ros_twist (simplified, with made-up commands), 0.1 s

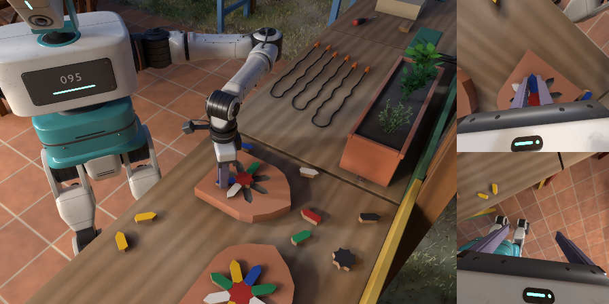R 320 -240 1155, 0 0 -100, 0 -100 0, 128. L 378 308 872, 0 0 -100, -98 21 0, 22. Base. Camera 984 56 1620, -66 29 -70, 39 92 1

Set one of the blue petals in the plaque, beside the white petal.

right_twist: {linear: {x: 0.000, y: 0.000, z: 0.000}, angular: {x: 0.00, y: 0.00, z: 0.00}}
right_gripper: {position: 0.128}
left_twist: {linear: {x: -0.001, y: 0.000, z: -0.005}, angular: {x: 0.00, y: 0.00, z: 0.00}}
left_gripper: {position: 0.036}
cmd_vel: {linear: {x: 0.000, y: 0.000}, angular: {z: 0.00}}
